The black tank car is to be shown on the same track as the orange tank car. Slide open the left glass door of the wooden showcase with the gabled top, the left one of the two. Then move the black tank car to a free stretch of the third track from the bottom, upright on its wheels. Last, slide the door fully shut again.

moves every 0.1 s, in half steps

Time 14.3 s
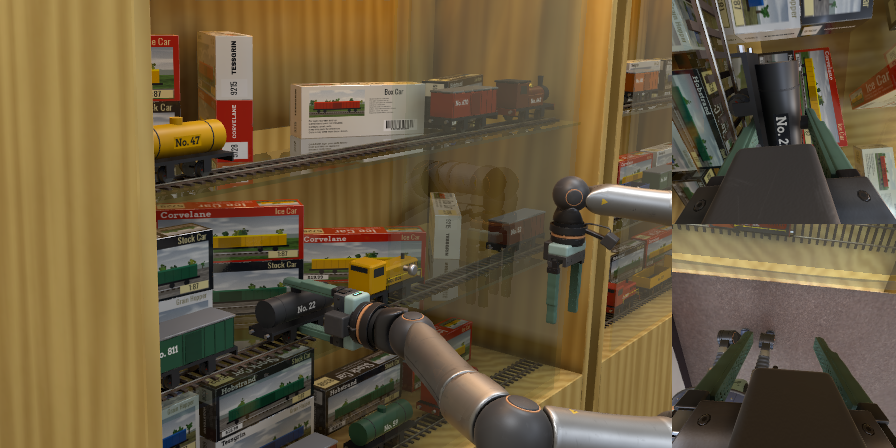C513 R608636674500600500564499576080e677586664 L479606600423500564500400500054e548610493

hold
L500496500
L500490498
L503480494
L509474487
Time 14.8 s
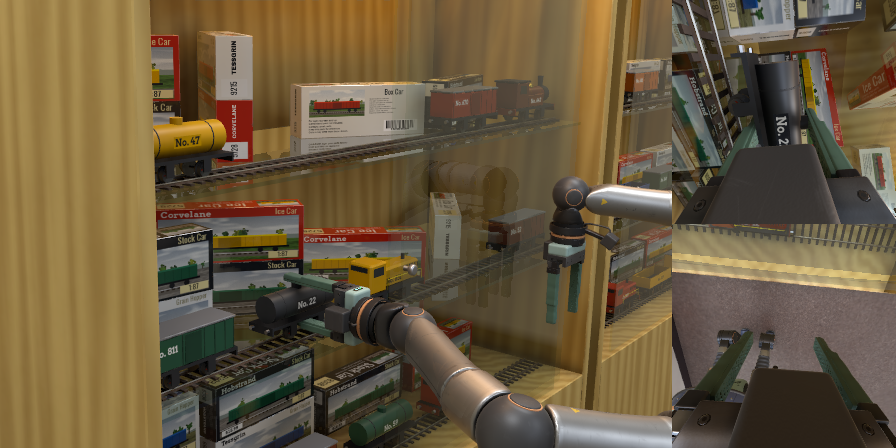C513 R608636674500600500564499576080e677586664 L480603599423500564500400500054e548609492

L517468472
L525462459
L536456446
L545452440
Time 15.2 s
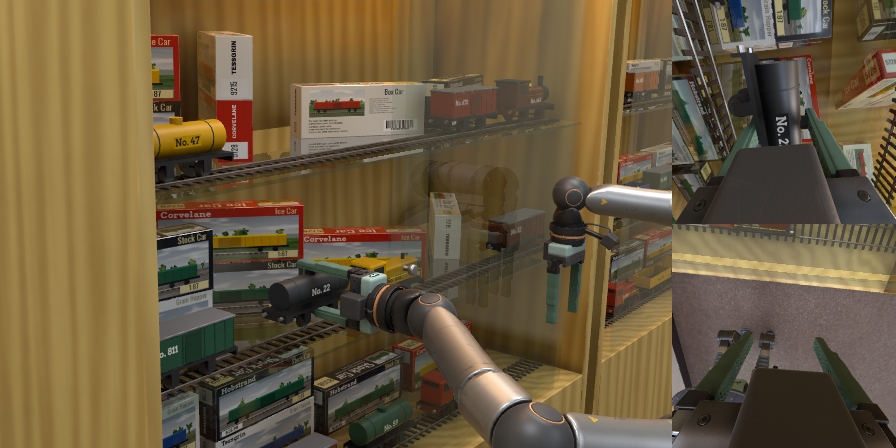C513 R608636674501600500564499576080e677586664 L486595589423500564500400500054e551608484

L550446442
L552440448
L546432460
L537420470
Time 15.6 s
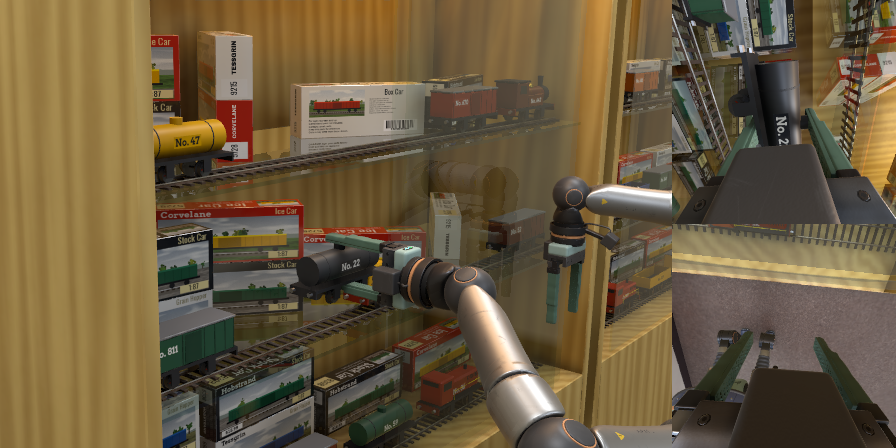C513 R608636674501600500564499576080e677586664 L496581579423500564500400500054e556608475

L522410483e510464503
L511398493
L504394498
L502394498
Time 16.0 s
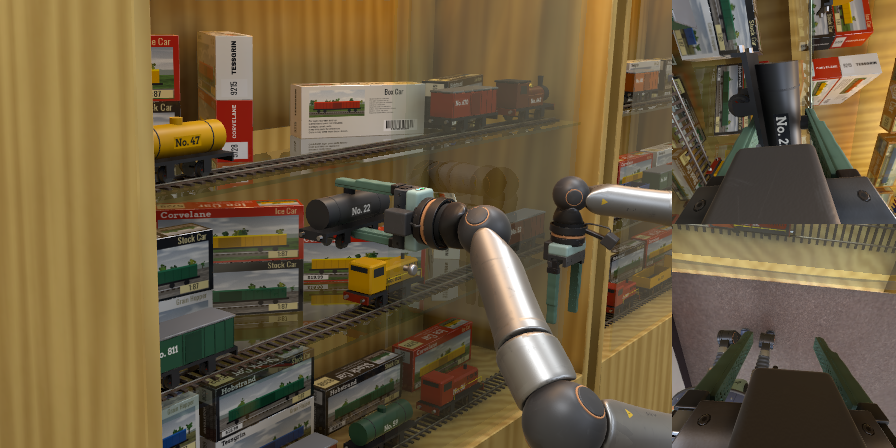C513 R608636674500600500564499576080e677586664 L498559577423500564500400500054e558599479

L500394500502502500500
L498396502e513442539
L491406509
L482418514
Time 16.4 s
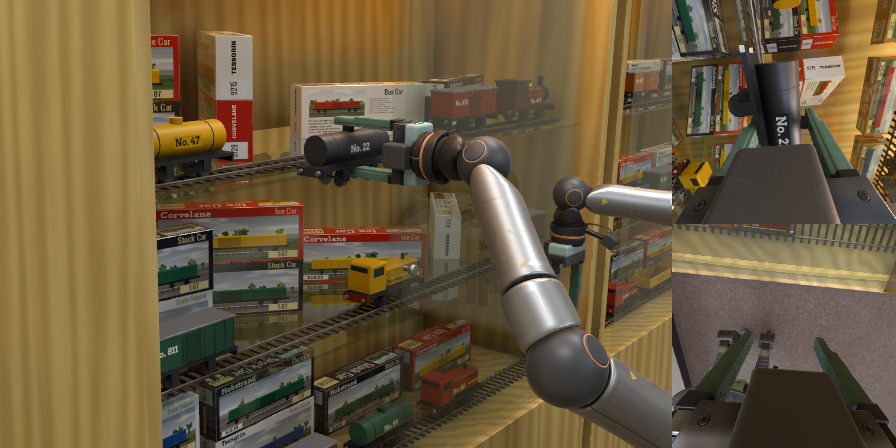C513 R608636674500600500564499576080e677586664 L497538578424500565500400500054e560587488

L471440524
L465460526
L471476524
L480486514
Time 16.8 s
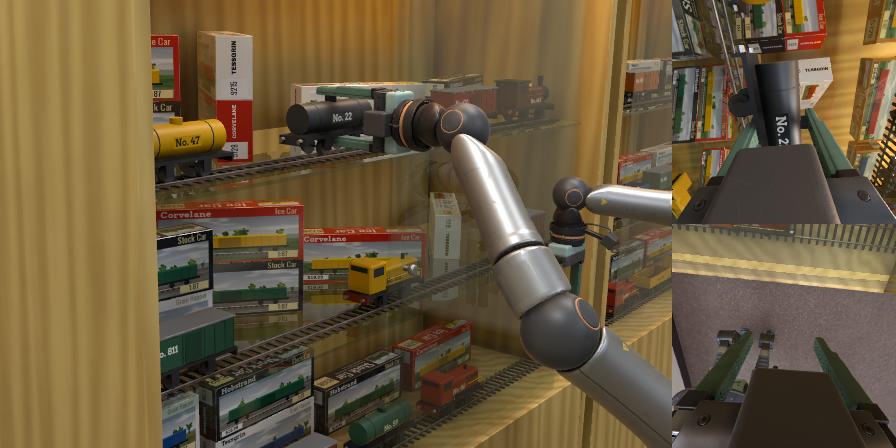C513 R608636674500600500564499577080e677586664 L490530584424500565500400500054e560581499

L491494507
hold
L500500500
hold
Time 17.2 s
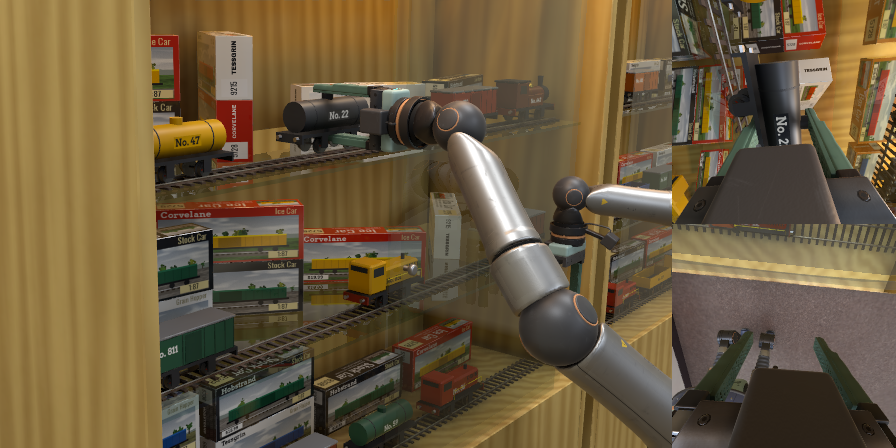C513 R608636674500600500564499576080e677586664 L490530584424500565500400500054e560580501

L498500500
L493502507
L486502516
L471504529
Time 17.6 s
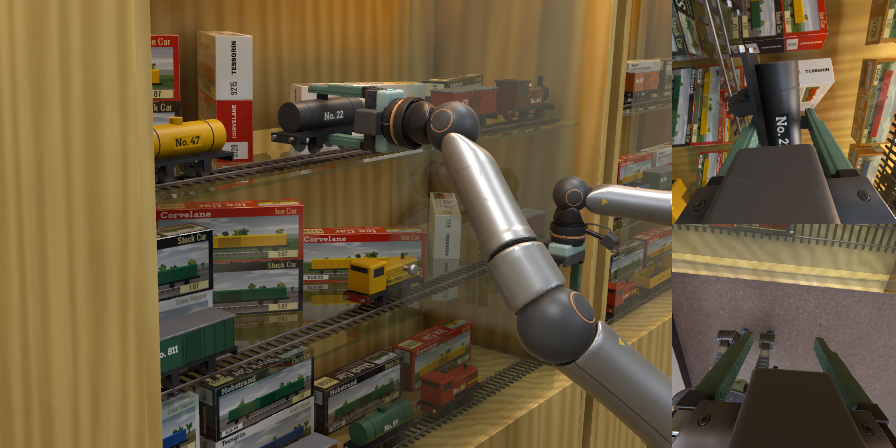C513 R608636674500600500564499576080e677586664 L487530586424500565500400500054e560580503

L460506541
L455508545
L459510543
L469512532
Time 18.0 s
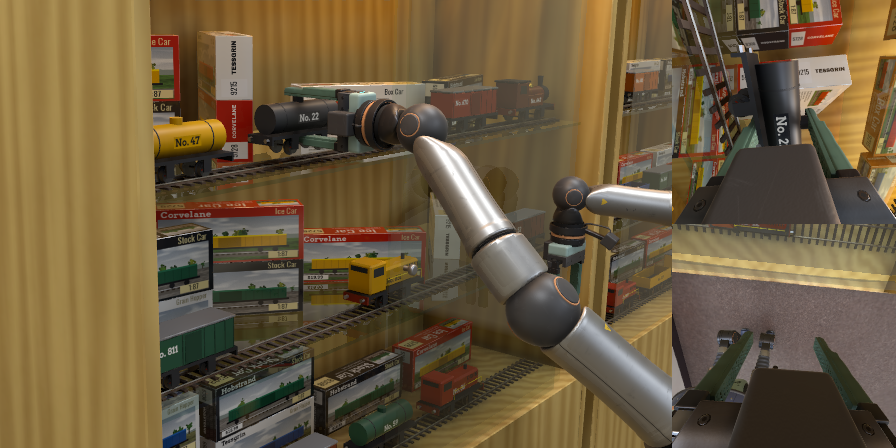C513 R608636674500600500564499576080e677586664 L478532596424500565500400500054e559580515

L480512520
L491512509
L498514502
L500512498
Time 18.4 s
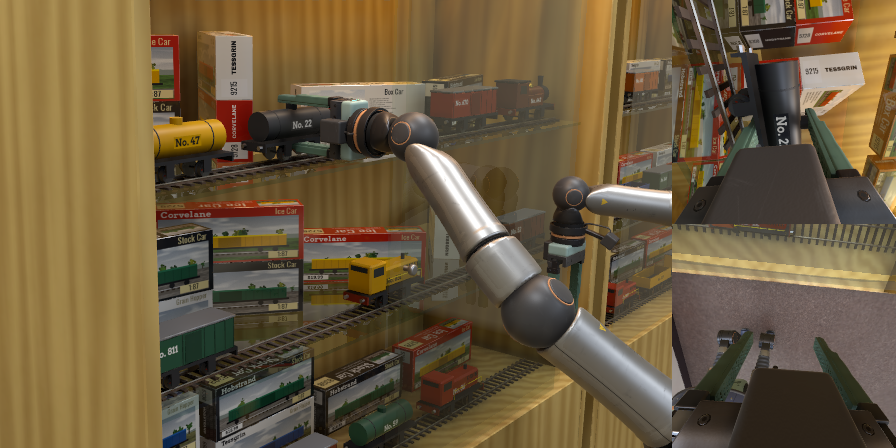C513 R608636674500600500564499576080e677586664 L477535598424500565500400499054e558581517

L500508498500500500513
hold
hold
hold
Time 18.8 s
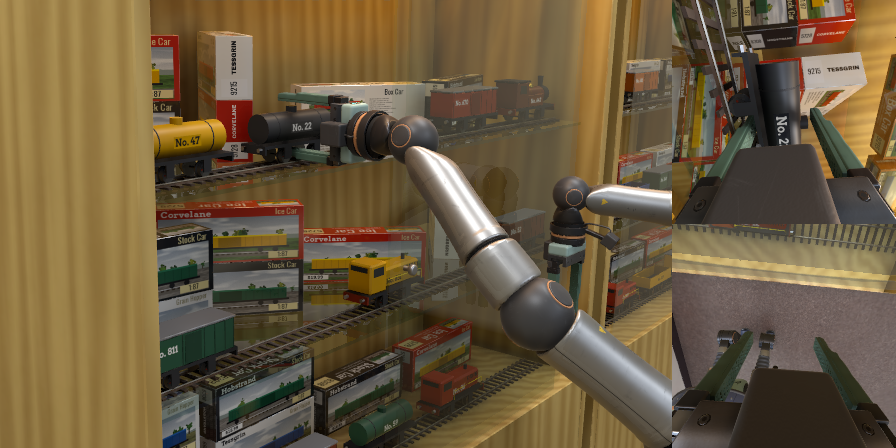C513 R608636674500600500564499576080e677586664 L477536598424500565500400500067e558582516

hold
hold
L506500495
L511500491
L522500481
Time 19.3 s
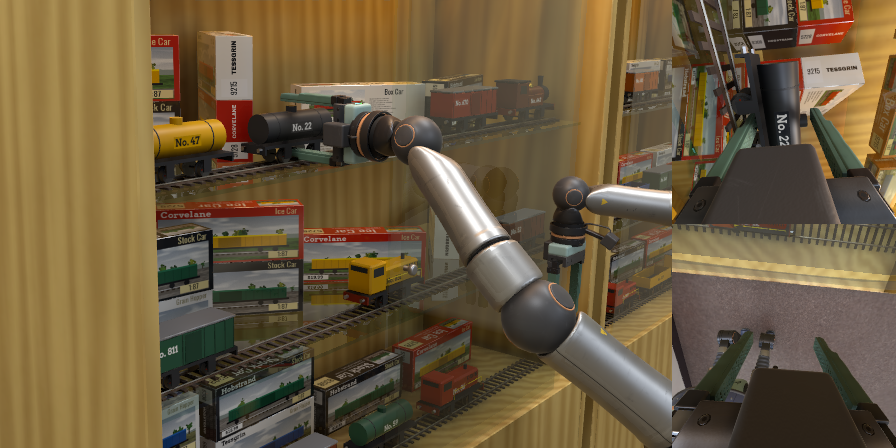C513 R608636674500600500564499576080e677586664 L478536596424500565500400500067e558582514

L531500474
L542500465
L550502460e509500437
L559506457
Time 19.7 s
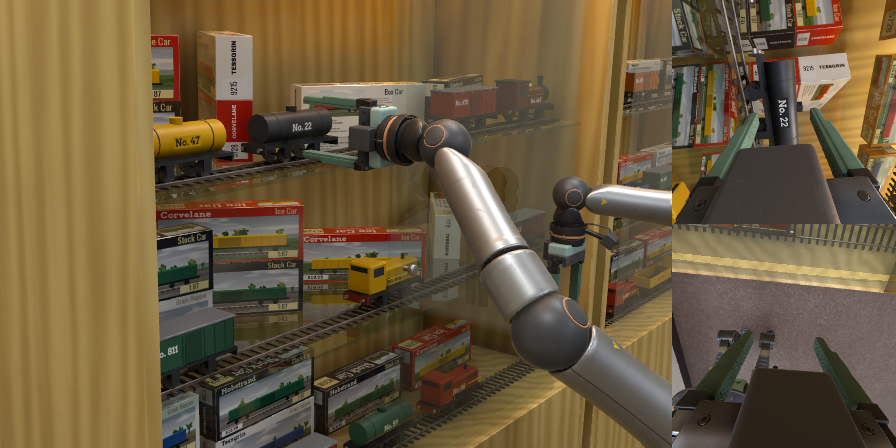C513 R608636674500600500564499576080e677586664 L488536588423499564500400499067e558582502

L567510454
L570520460496500500500
L571532470492500503494
L569548488489502507500
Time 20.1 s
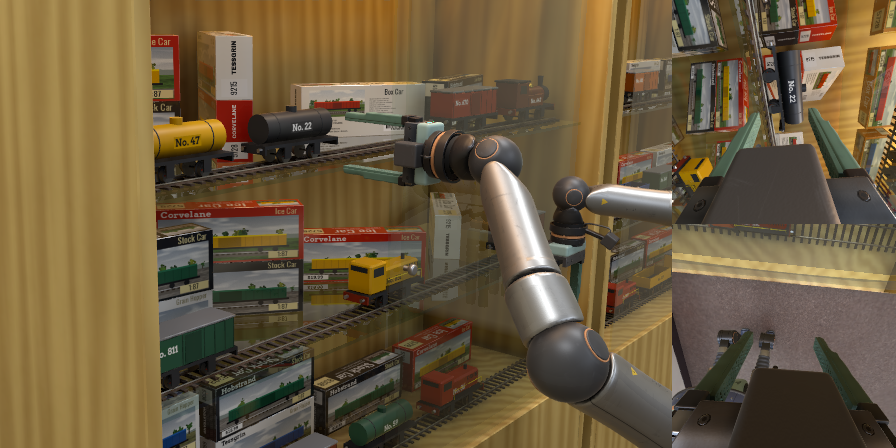C513 R608636674500600500564500576080e677586664 L503541580423500564503400503061e560586489

L565562505485502512493
L555576520482502514500
L552584530478502517494e500516482
L550586534478502517500
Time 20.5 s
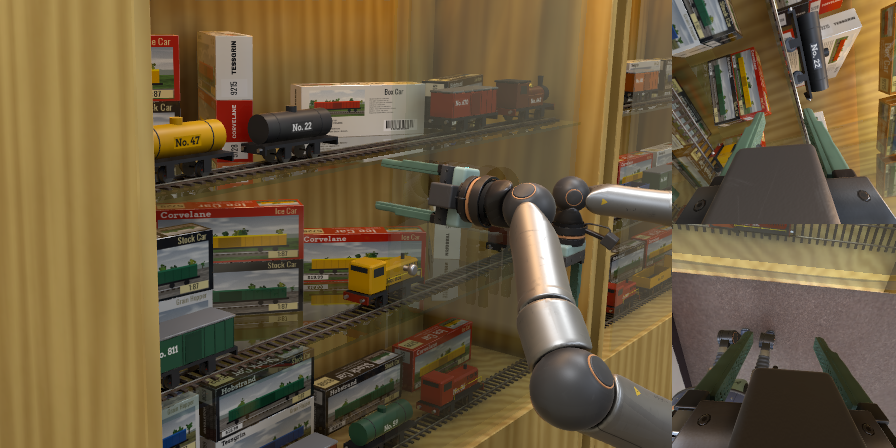C513 R608636674501600500564499576080e677586664 L514556584424500565512402514050e560591482

L552586532478502517494
L552588534476504517500
L548586533476502515495
L546586533478502515500e494496515
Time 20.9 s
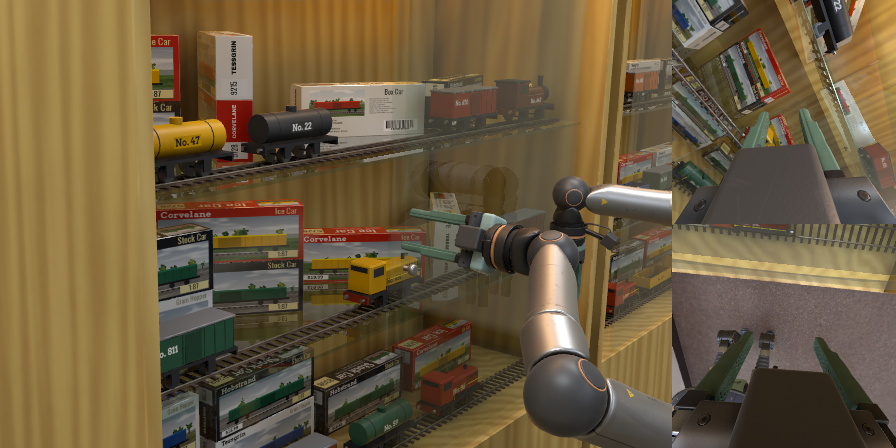C513 R608636674500600500564499576080e677586664 L525574590425502567525408530039e559593483

L544582533480502516497e492492521
L530572531483502514500e491494525
L513560529487502508500
L495542527492502503500
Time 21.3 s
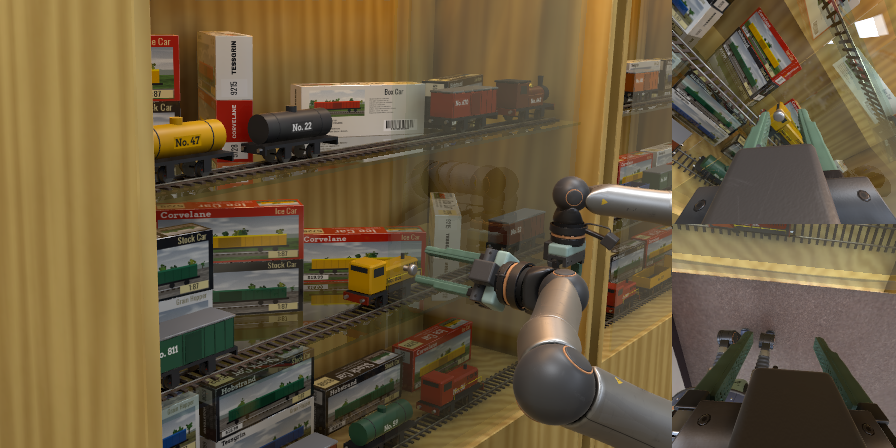C513 R608636674500600500564499576080e677586664 L532591598426503568534416541036e557592487

L483526526496500502495
L476512523
L478504519
L483500512
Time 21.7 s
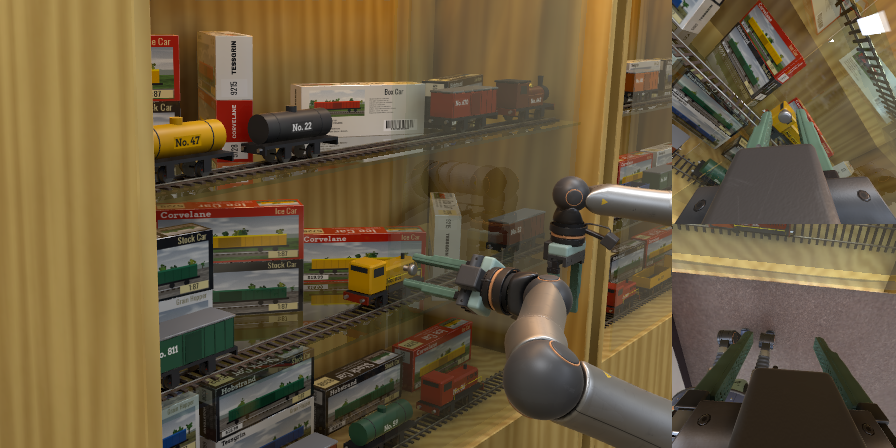C513 R608636674500600500564499576080e677586664 L527594602426503567535416542031e555593492

L489498509
hold
hold
L500500498500500500469
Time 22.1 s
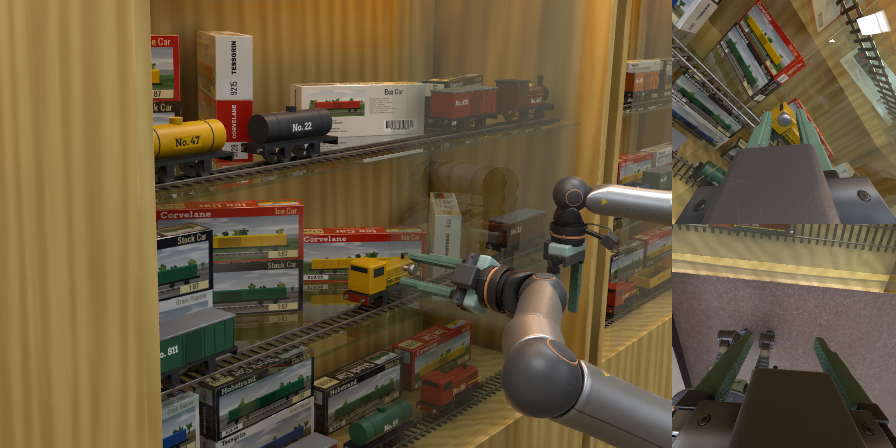C513 R608636674500600500564499576080e677586664 L526593603426503568535416542031e554592493

hold
hold
hold
hold
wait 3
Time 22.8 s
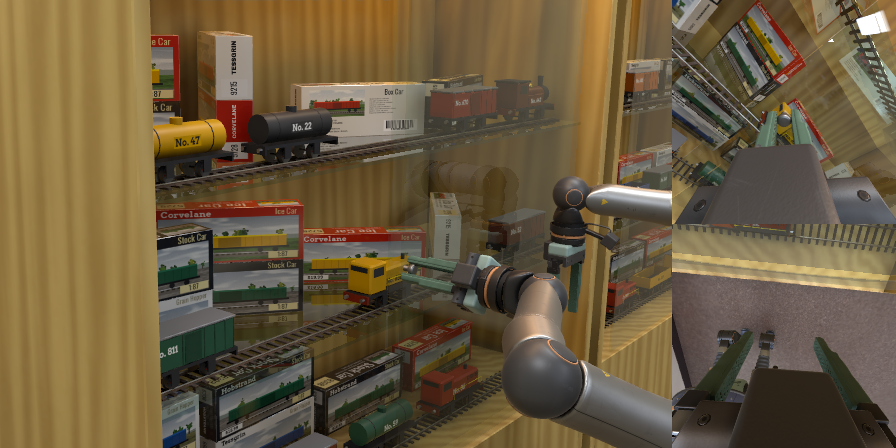C513 R608636674500600500564499576080e677586664 L526593603426503568535416542017e554593492

L493502493
L486502483
L470502465
L456502449
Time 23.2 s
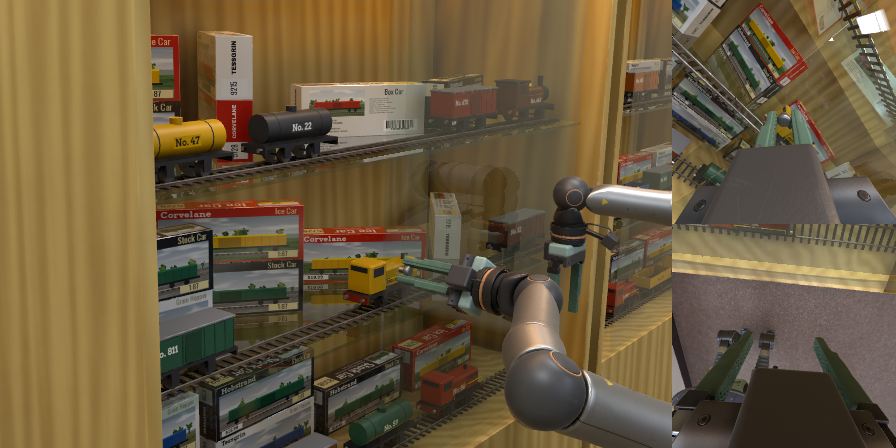C513 R608636674500600500564500576080e677586664 L524593601427503568536416542017e554595489

L442502430e512544432
L432502419e520550425
L425502412
L425502410502496498500
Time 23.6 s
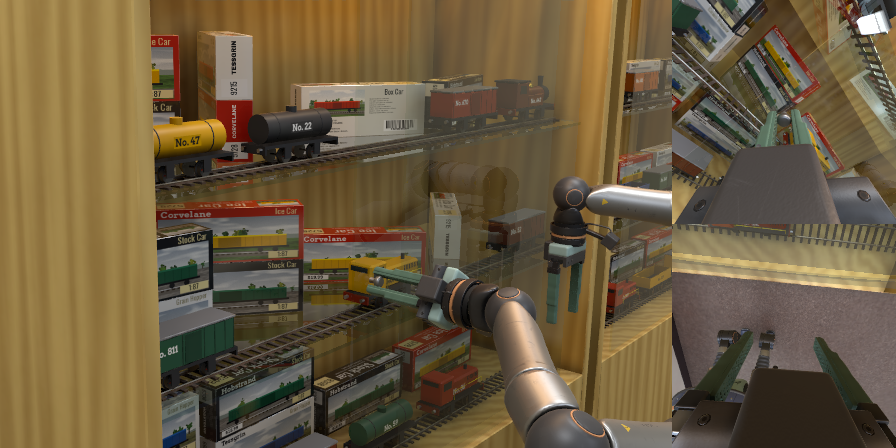C513 R608636674500600500564500576080e677586664 L510593584428503569537417542017e558606474

L423502410
L423504410
L423504410
L423504410
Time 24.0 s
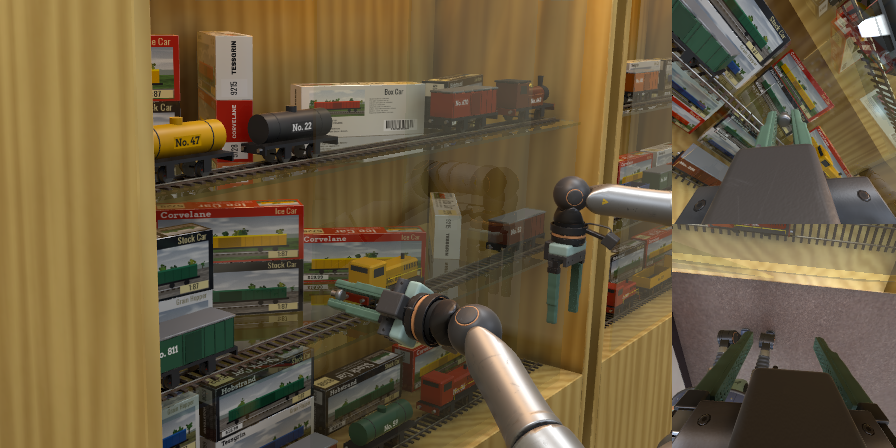C513 R608636674500600500564500576080e677586664 L496593567428502569537417541017e563618464

L423504410
L423504408
L421504408
L421504408500496498500
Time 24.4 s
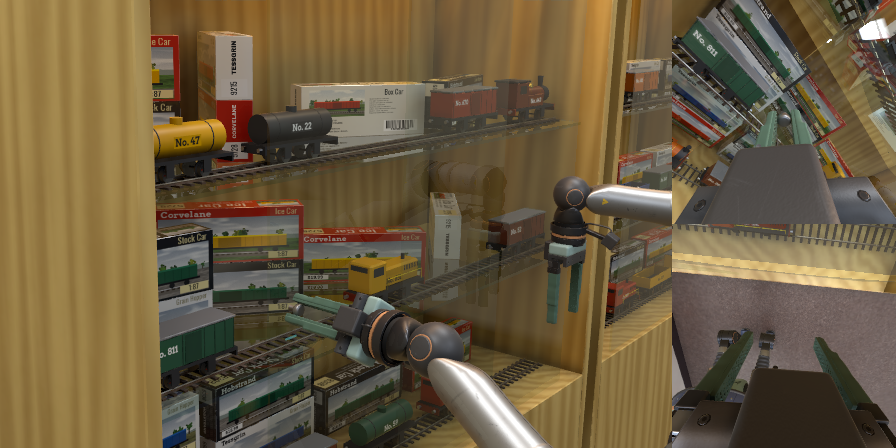C513 R608636674500600500564500576080e677586664 L481593549428502569537416541017e566624460

L421504408
L423504410
L423504408
L423504410500496498500
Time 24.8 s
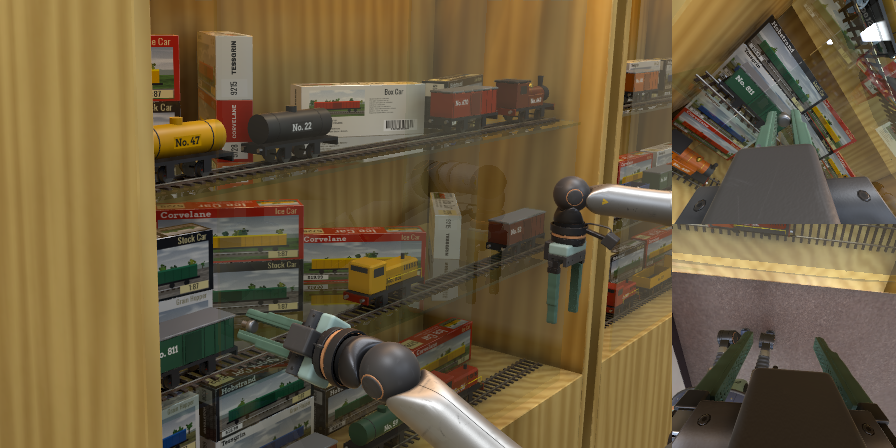C513 R608636674500600500564500576080e677586664 L469593534428502569537416541017e566625460

L426504414
L433504423
L444504436e488472517
L454502447
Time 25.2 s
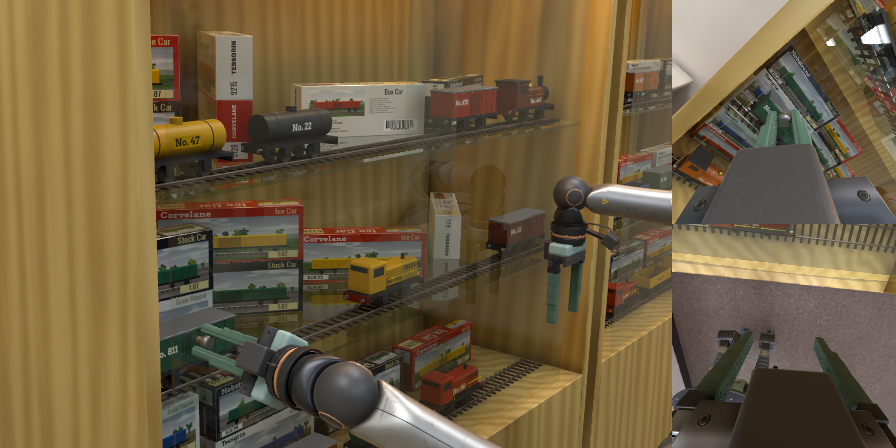C513 R608636674500600500564500577080e677586664 L455593518428502569537416541017e563620463

L467500461
L477502472e485502514
L484502482e485510514
L486502485e491508509
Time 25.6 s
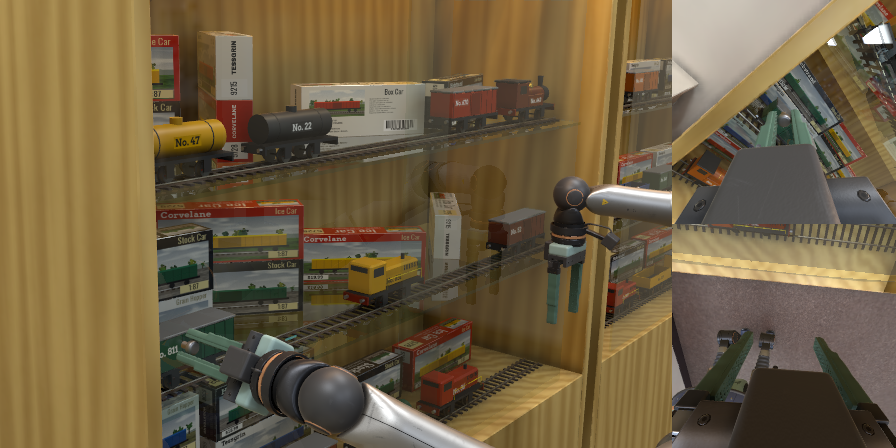C513 R608636674500600500564500576080e677586664 L452593515428503569536416541017e561619466

hold
hold
hold
hold
L493502491500494500511
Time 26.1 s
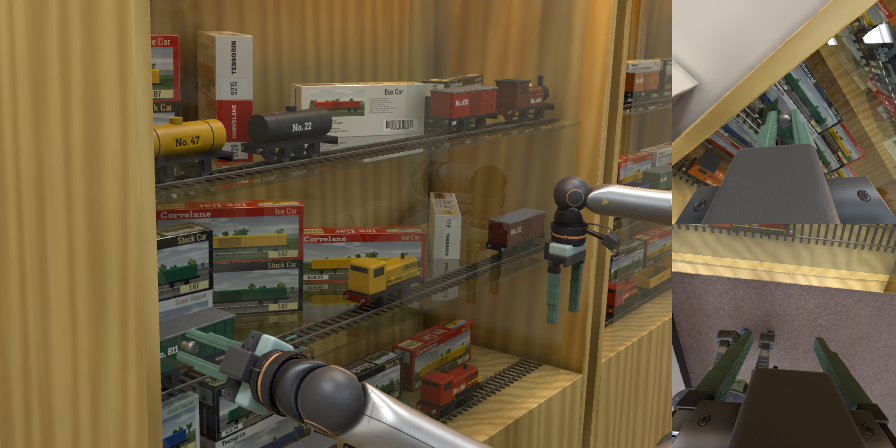C513 R608636674500600500564500576080e677586664 L452593515428503569536416541017e561619467

L498502496500494500516
hold
hold
hold
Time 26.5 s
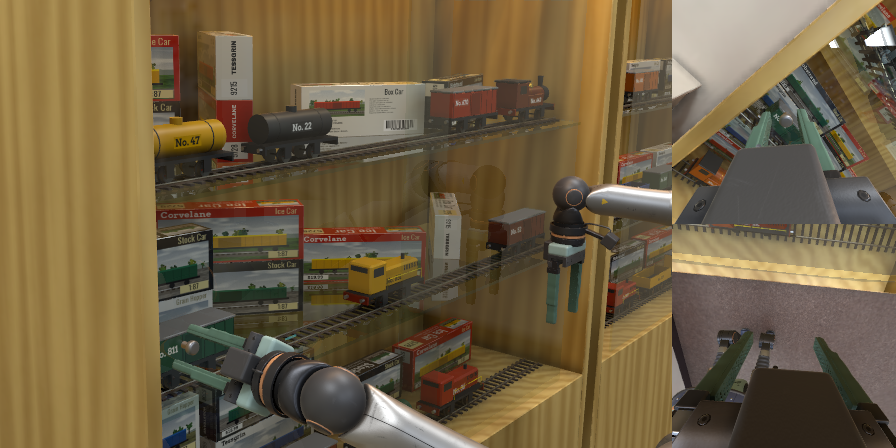C513 R608636674500600500564499576080e677586664 L452593515426503568535416542033e561620466

L502500500
L509500493
L520498484
L535500470
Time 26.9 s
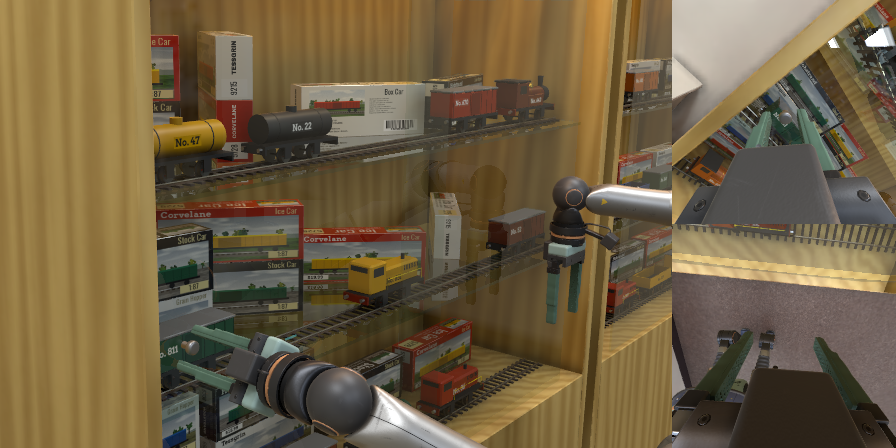C513 R608636674500600500564499576080e677586664 L454593513426503567535416542033e563621464

L546502462
L541500467
L528498479
L513500490
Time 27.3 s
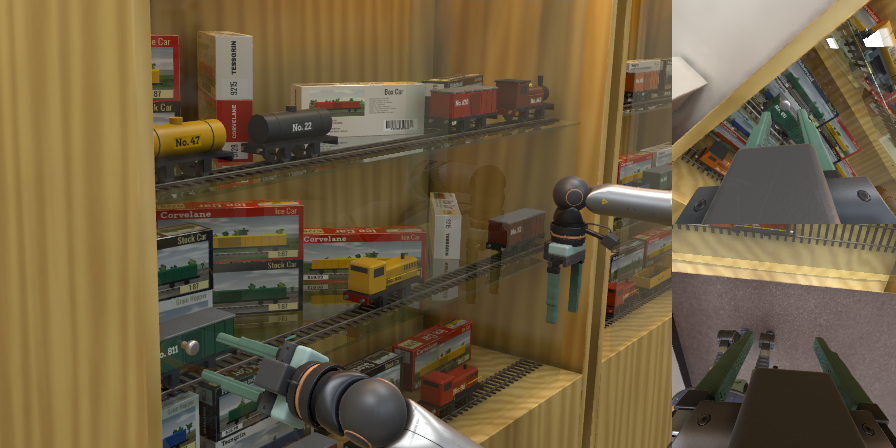C513 R608636674500600500564499576080e677586664 L462593506426503567535416542033e569625458

hold
hold
hold
hold
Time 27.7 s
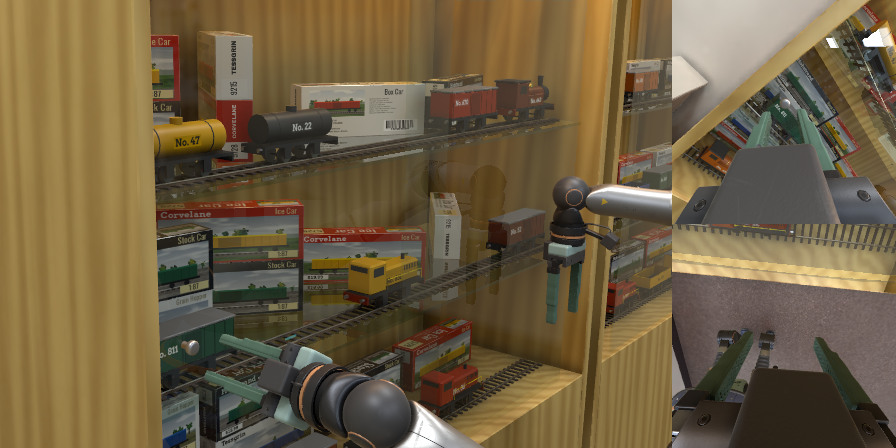C513 R608636674500600500564499577080e677586664 L462593506426503567535416542033e569626458

hold
hold
hold
hold
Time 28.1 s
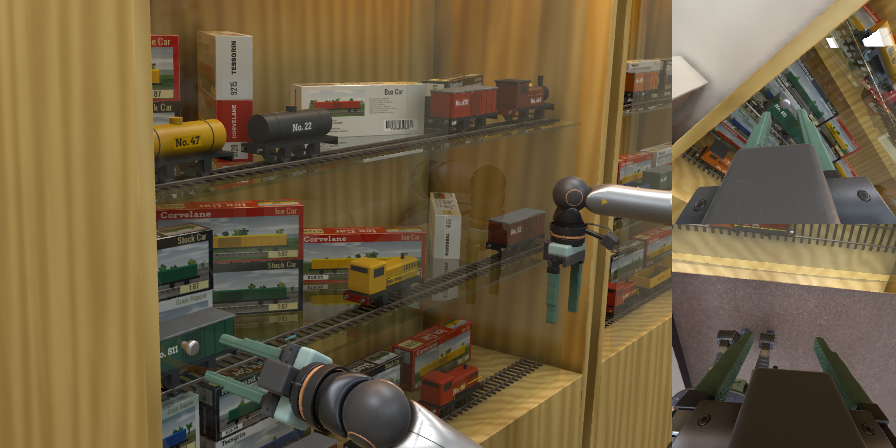C513 R608636674500600500564499577080e677586664 L462593506426503568535416542033e569626458

done
